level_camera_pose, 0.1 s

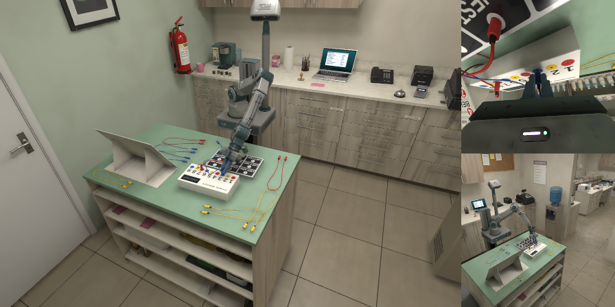R -92 911 1117, -48 75 -45, 67 -1 -74, 11. Base. Camera 996, -3 58 81, 100 6 0
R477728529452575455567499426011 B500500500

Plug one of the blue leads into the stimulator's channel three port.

R477730529452576455567499426000
